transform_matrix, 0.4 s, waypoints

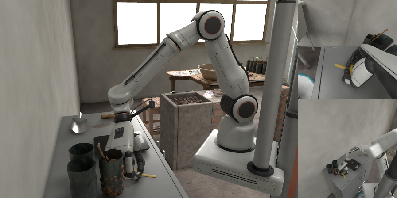R 293 409 797, -32 -11 -94, -27 96 -2, 0, tips 25 51 154, 26 78 157, 9 64 90, -14 60 80, -31 59 73. Camera -86 990 1297, 48 -82 -30, -87 -50 -1
matrix: -0.907 -0.269 -0.323 0.293 -0.247 0.963 -0.106 0.409 0.340 -0.016 -0.940 0.797; gripper: 0.000; thumb: 0.025 0.051 0.154; index: 0.026 0.078 0.157; middle: 0.009 0.064 0.090; ring: -0.014 0.060 0.080; little: -0.031 0.059 0.073

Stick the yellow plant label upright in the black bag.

matrix: -0.907 -0.269 -0.324 0.293 -0.247 0.963 -0.106 0.408 0.340 -0.016 -0.940 0.796; thumb: 0.025 0.055 0.153; index: 0.027 0.073 0.154; ring: -0.015 0.061 0.080; little: -0.030 0.059 0.073
